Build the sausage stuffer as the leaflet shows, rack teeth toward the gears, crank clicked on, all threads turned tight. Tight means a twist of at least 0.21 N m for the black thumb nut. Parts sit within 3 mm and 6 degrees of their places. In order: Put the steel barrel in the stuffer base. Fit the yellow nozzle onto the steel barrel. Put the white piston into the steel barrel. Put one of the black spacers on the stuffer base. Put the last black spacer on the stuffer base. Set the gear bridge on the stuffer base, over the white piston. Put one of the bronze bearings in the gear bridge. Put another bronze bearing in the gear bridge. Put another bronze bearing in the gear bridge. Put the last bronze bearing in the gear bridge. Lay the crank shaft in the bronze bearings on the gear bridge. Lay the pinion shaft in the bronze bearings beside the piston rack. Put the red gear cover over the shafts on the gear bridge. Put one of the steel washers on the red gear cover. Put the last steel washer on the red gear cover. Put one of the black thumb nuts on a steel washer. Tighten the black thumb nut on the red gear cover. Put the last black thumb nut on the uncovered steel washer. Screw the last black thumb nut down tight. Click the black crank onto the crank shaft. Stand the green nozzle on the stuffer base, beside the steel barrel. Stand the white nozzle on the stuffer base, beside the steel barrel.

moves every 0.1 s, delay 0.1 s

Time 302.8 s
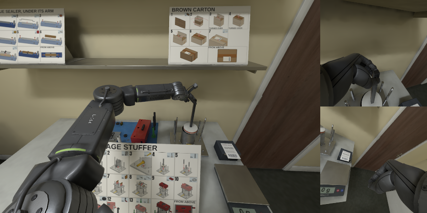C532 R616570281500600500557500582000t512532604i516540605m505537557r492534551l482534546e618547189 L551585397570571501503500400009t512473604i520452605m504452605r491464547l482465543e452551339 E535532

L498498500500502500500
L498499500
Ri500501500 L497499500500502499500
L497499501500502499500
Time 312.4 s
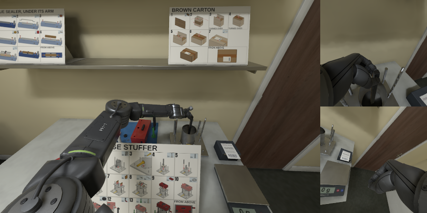C532 R616571281500600500557500582000t512532604i516540605m505537557r492534551l482534546e618547189 L551617397569573498497500400009t512473604i519452605m505452604r491464547l482465543e456566340 E535532

L499501498
Ri500501500 Li499511495m500510495
hold
hold
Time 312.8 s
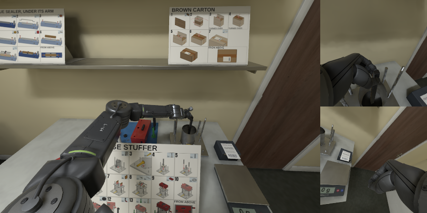C532 R616571281500600500557500582000t512532604i516540605m505537557r492534551l482534546e618547189 L551618397569573498497500400009t512473604i519452605m506452604r491464547l482465543e456566340 E535532

L499497499
L499496499
Ri500501500 L499495499500502500500
L498496499500504500500
hold
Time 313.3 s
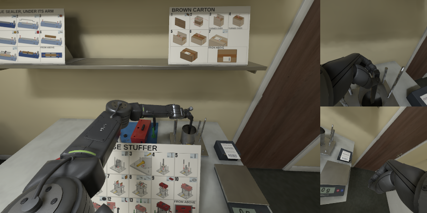C532 R616571281500600500557500582000t512532604i516540605m505537557r492534551l482534546e618547189 L551617397569573498497500400009t512473604i519452605m506452604r491464547l482465543e456566340 E535532

hold
L499499498
Ri500501500 L499501498
hold
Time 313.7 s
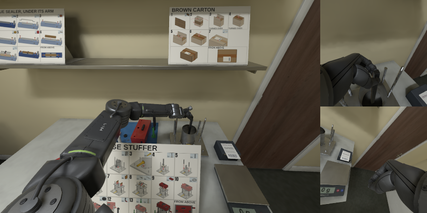C532 R616571281500600500557500582000t512532604i516540605m505537557r492534551l482534546e618547189 L551617398568573496494500400009t512473604i519452605m506452604r491464547l482465543e456566340 E535532

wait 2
L499499498t503483494i499508497m499507497
Ri500501500 Lt501494498i500503499m500503499
Lt500501500i500499500m500499500
Lt500501500
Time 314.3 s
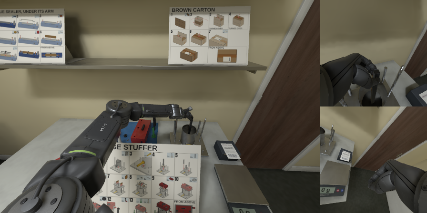C532 R616571281500600500557500582000t512532604i516540605m505537557r492534551l482534546e618547189 L551618398569573496494500400009t512473604i519451605m506451605r491464547l482465543e456566340 E535532

Lt500501500i499498500m500498500
Lt500502500i500498500m500498500
Ri500501500 Lt500505500i500494500m500493500r500501501l500500501
Lt500506500i501492500m500491500r500501504l501502502
